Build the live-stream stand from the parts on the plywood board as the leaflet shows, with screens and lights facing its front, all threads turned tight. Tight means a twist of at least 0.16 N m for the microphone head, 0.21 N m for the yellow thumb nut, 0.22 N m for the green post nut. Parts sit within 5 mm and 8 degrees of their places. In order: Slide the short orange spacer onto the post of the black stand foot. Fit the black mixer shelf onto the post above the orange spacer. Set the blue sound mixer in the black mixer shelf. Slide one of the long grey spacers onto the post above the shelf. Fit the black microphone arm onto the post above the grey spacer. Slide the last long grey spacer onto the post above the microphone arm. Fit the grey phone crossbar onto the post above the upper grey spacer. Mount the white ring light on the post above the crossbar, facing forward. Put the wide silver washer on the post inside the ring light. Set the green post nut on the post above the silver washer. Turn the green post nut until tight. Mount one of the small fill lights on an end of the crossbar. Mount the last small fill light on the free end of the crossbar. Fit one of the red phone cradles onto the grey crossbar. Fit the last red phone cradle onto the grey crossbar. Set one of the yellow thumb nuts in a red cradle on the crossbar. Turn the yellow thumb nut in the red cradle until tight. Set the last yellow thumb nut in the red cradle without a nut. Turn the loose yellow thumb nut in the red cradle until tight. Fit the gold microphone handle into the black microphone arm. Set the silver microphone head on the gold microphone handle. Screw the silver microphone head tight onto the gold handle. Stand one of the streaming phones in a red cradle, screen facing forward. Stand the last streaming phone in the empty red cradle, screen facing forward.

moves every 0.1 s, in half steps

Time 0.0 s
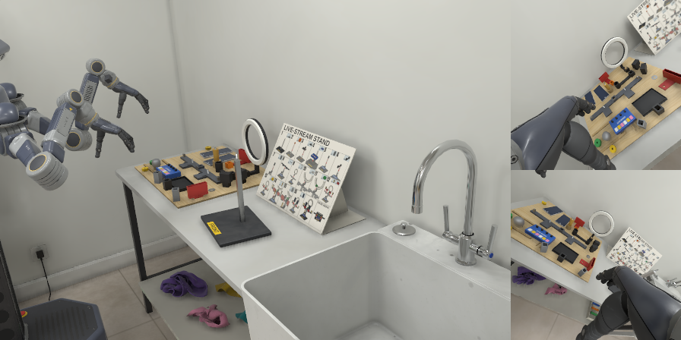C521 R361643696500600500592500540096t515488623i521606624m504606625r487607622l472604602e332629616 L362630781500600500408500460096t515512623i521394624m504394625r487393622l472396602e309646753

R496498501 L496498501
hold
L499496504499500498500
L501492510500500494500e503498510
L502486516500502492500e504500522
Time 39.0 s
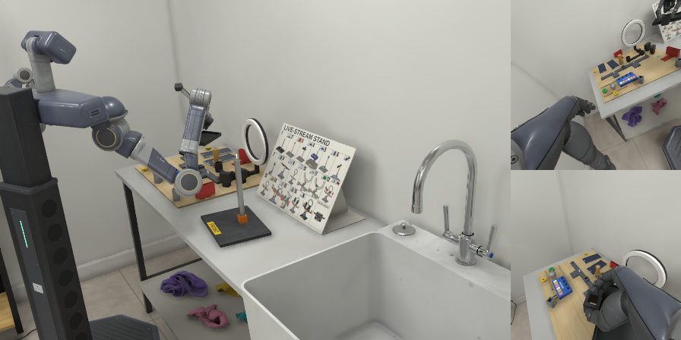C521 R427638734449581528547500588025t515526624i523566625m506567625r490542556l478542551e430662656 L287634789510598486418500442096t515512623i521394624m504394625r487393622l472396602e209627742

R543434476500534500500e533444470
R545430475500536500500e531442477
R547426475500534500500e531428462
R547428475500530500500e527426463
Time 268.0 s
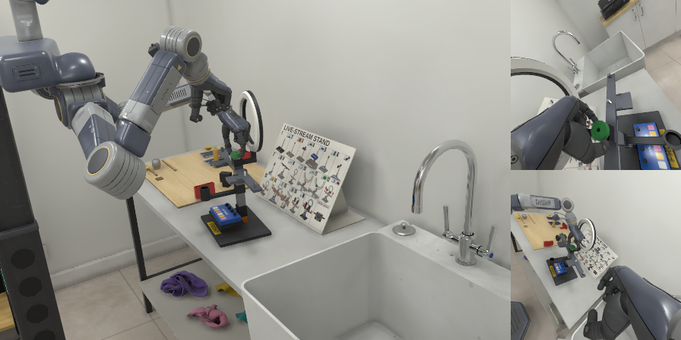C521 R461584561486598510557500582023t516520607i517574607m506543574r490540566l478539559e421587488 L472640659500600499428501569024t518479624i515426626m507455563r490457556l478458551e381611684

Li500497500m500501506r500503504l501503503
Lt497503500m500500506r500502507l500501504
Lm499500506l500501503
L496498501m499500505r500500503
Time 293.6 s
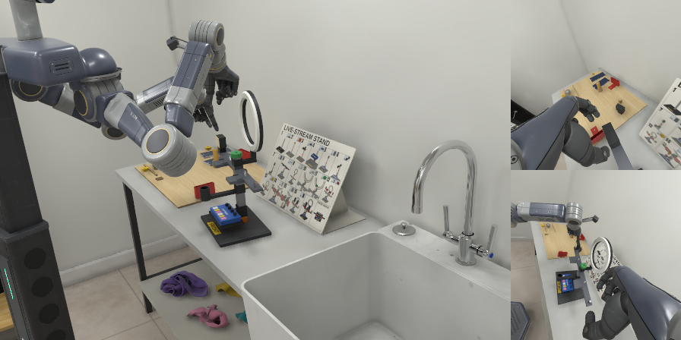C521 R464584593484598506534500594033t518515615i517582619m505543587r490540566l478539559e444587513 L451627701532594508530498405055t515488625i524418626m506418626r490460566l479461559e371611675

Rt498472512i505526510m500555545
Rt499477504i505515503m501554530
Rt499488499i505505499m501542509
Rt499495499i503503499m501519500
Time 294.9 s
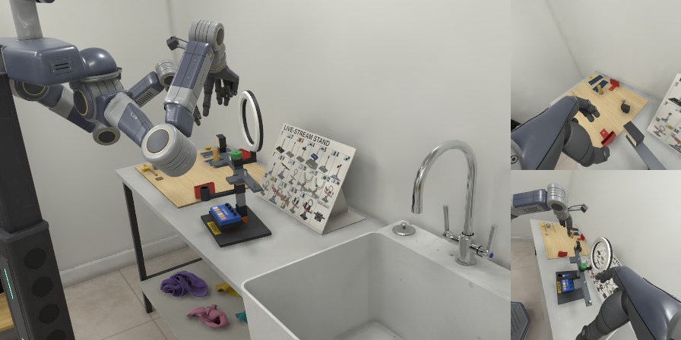C521 R464584593484598506534500594096t515488623i524605625m506606625r490540566l478539559e444587513 L435620703532595503513499401055t515488625i524418626m506418626r490460566l479461559e359618682

L411464508500538506500
L415466509499538504500
L421466507501536504500
L423468507501536504500
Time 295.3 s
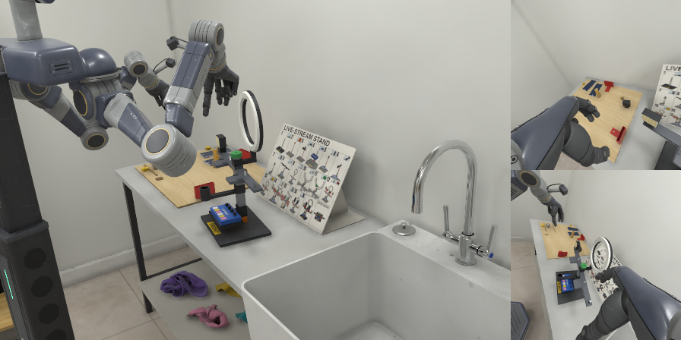C521 R464584593484598506534500594096t515488623i524605625m506606625r490540566l478539559e444587513 L416613704528596495484499401055t515488625i524418626m506418626r490460566l479461559e346622686

L425470508501536504500
L425470508501536504500
L427470508502536506500e450488530
L429470507502538506500e435478543
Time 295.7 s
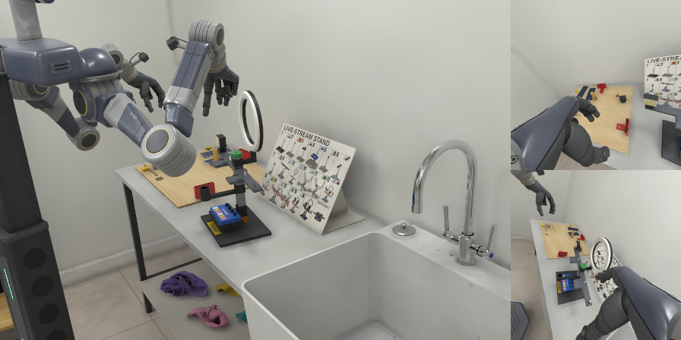C521 R464584593484598506534500594096t515488623i524605625m506606625r490540566l478539559e444587513 L400606705523597489458500409055t515488625i524418626m506418626r490460566l479461559e336622690

L427470508501538504500e428474541
L427470508501536502500e429476534
L427468506502536501500e429474528
L425466506503536503500e430472524
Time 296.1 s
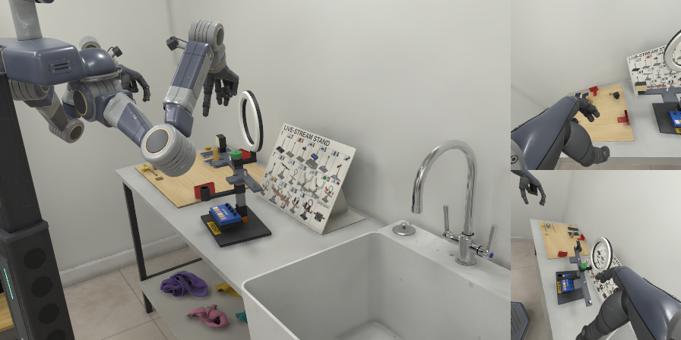C521 R464584593484598506534500594096t515488623i524605625m506606625r490540566l478539559e444587513 L384600707517597485434500425055t515488625i524418626m506418626r490460566l479461559e320617697

L421466507503536503500e426470518
L419466506501538502500e423468513
L412464506501538502500e417464508
L408462507502536501500e413458501
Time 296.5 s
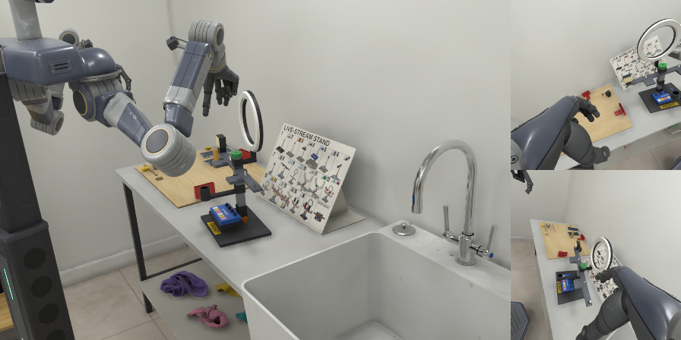C521 R464584593484598506534500594096t515488623i524605625m506606625r490540566l478539559e444587513 L366592708510598484416500446055t515488625i524418626m506418626r490460566l479461559e303610700

L413462507502530501500e415458494
L421466505502524501500e425460490
L438474502501518502500e443468491
L459482503500510500500e462478492
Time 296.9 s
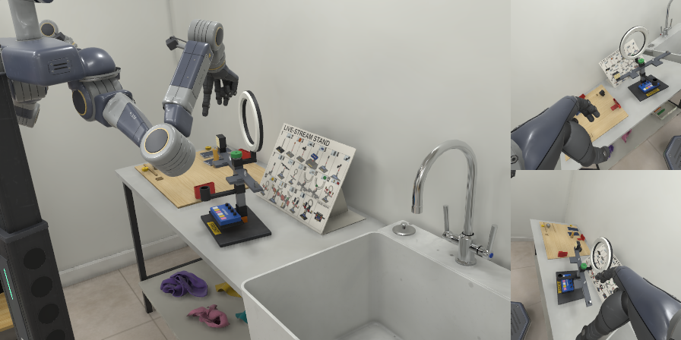C521 R463584594484598506534500594096t515488623i524605625m506606625r490540566l478539559e444587513 L349585710506599484407500463055t515488625i524418626m506418626r490460566l479461559e286602698

L480492501500504500500e482488495
L494498500498502501500e493496498
hold
hold
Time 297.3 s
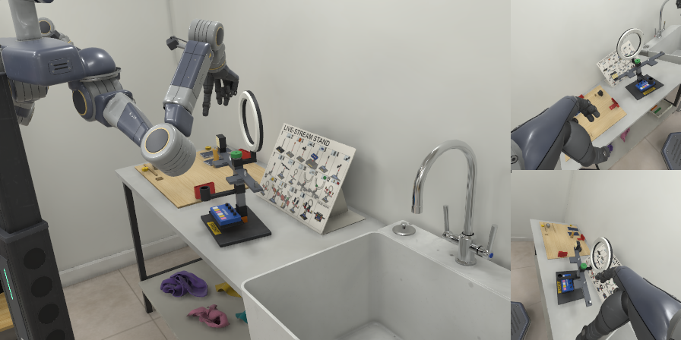C521 R464584594484598506534500594096t515488623i524605625m506606625r490540566l478539559e444587514 L347584710506598484406500466055t515488625i524418626m506418626r490460566l479461559e283600698

hold
hold
hold
L499500496
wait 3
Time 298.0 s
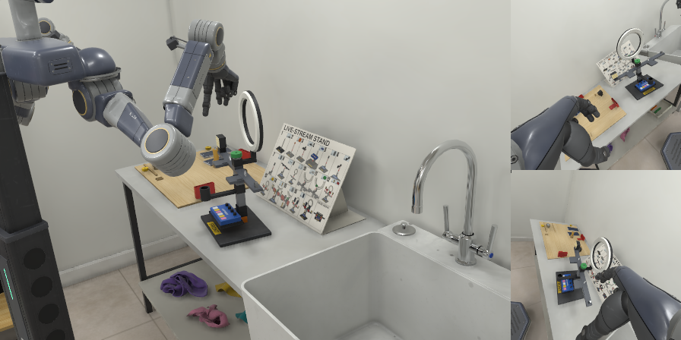C521 R464584594484598506534500594096t515488623i524605625m506606625r490540566l478539559e444587513 L347584710506598483406500465055t515488625i524418626m506418626r490460566l479461559e283600698

B501502501
B505508504
B511517509
B517527513
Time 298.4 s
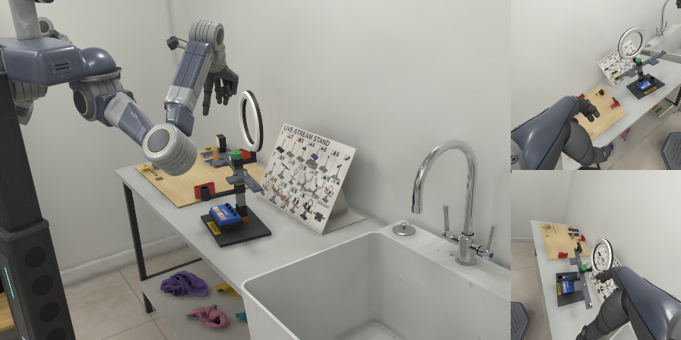C521 R463584597483598506532500595096t515488623i524605625m506606625r490540566l478539559e444587519 L345583712506599484407500464055t515488625i524418626m506418626r490460566l479461559e281600701

B522535517
B526541521
B529547524
B531552525
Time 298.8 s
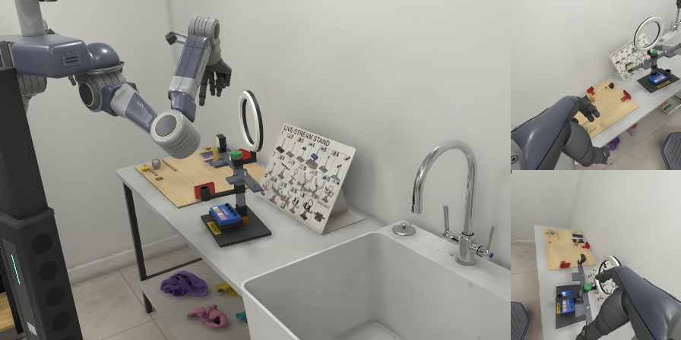C521 R457584627483598504526500596096t515488623i524605625m506606625r490540566l478539559e443586546 L332584734507598484409500458055t515488625i524418626m506418626r490460566l479461559e269600717

B533554527
B534556528
B534556528
B534554527
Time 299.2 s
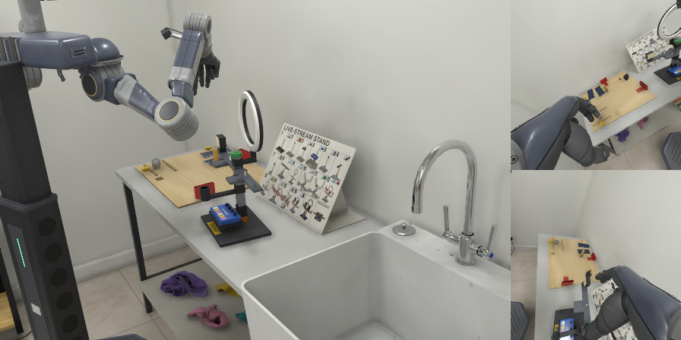C521 R446584664483598503518500598096t515488623i524605625m506606625r490540566l478539559e439587582 L312584760508598485413500451055t515488625i524418626m506418626r490460566l479461559e251600738

B532551526
B529547523
B525541520
B521534517
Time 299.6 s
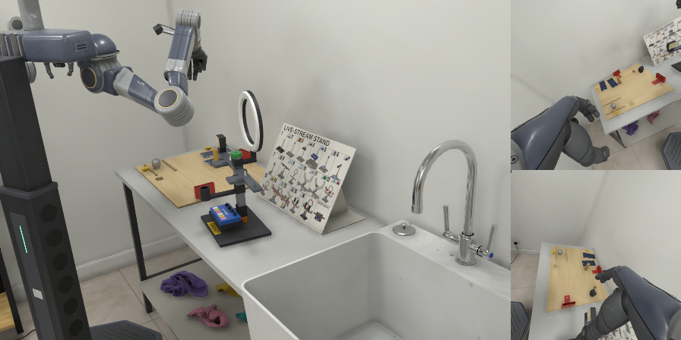C521 R434584696483599501511501599096t515488623i524605625m506606625r490540566l478539559e433587613 L293584782510598485417500445055t515488625i524418626m506418626r490460566l479461559e235600755

B516526513
B511517509
B505508504
hold
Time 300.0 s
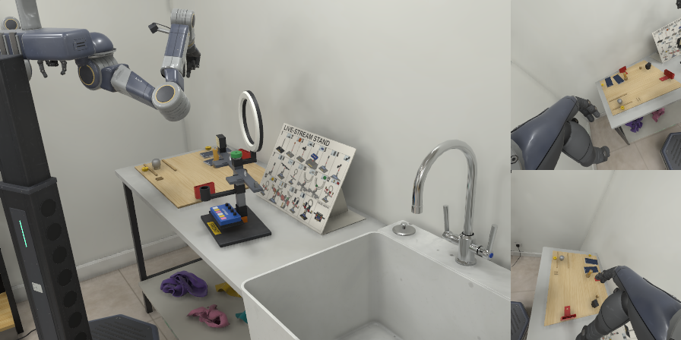C521 R428584708483599501508500600096t515488623i524605625m506606625r490540566l478539559e430587625 L285584790510598485418500442055t515488625i524418626m506418626r490460566l479461559e228600761

hold
hold
hold
hold
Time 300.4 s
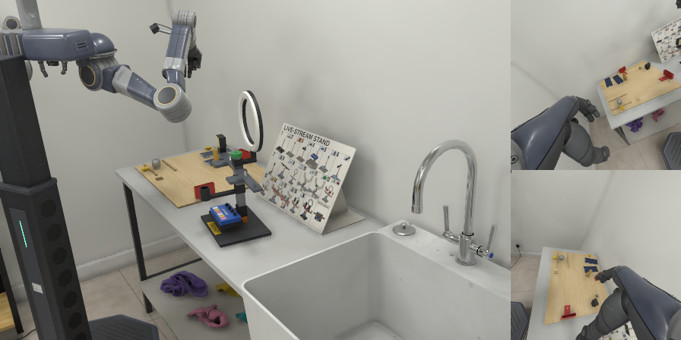C521 R429584706483598502508500600096t515488623i524605625m506606625r490540566l478539559e430587624 L287584789510598486418500442055t515488625i524418626m506418626r490460566l479461559e228600761

hold
hold
hold
R502514501500506500500t500502501i500498501m500498500
